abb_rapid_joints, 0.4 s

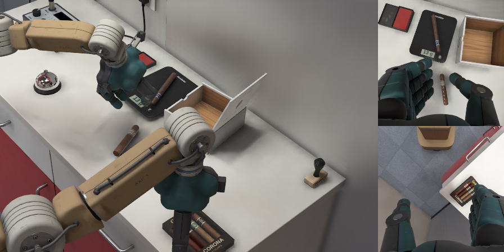R joints 82 -9 43 13 -117 -57, 628 71 206, -2 0 -100, 1 100 0, 156, tips 0 -96 181, 43 93 184, 14 93 184, -14 93 184, -43 93 184. L joints 11 72 108 -128 100 -12, 461 587 133, 20 35 -91, 89 -46 1, 42, tips 0 35 180, 43 -32 184, 14 -32 184, -14 -32 184, -43 -32 184. Torso joints 563. Camera 647 -777 1239, -2 75 -66, 100 6 5
T_ROB_R: MoveAbsJ [81.6,-9.0,42.7,13.4,-116.8,-57.1], vmax, fine, tool0;
T_ROB_R: g_MoveTo 156.4;
T_ROB_R: Set_thumb [0.0,-95.8,180.6];
T_ROB_R: Set_index [42.7,92.9,183.7];
T_ROB_R: Set_middle [14.2,92.9,183.7];
T_ROB_R: Set_ring [-14.2,92.9,183.7];
T_ROB_R: Set_little [-42.7,92.9,183.7];
T_ROB_L: MoveAbsJ [10.8,71.8,108.4,-128.3,100.2,-11.5], vmax, fine, tool0;
T_ROB_L: g_MoveTo 41.7;
T_ROB_L: Set_thumb [0.0,35.3,180.3];
T_ROB_L: Set_index [42.7,-32.2,183.6];
T_ROB_L: Set_middle [14.2,-32.2,183.6];
T_ROB_L: Set_ring [-14.2,-32.2,183.6];
T_ROB_L: Set_little [-42.7,-32.2,183.6];
Set_torso [562.7];

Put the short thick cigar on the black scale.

T_ROB_R: MoveAbsJ [81.5,-9.0,42.8,13.3,-116.8,-57.1], vmax, fine, tool0;
T_ROB_L: MoveAbsJ [12.8,64.7,105.7,-118.8,106.6,-6.7], vmax, fine, tool0;
T_ROB_L: g_MoveTo 42.0;
T_ROB_L: Set_thumb [0.0,35.5,180.2];
T_ROB_L: Set_index [42.7,-32.5,184.0];
T_ROB_L: Set_middle [14.2,-32.5,184.0];
T_ROB_L: Set_ring [-14.2,-32.5,184.0];
T_ROB_L: Set_little [-42.7,-32.5,184.0];
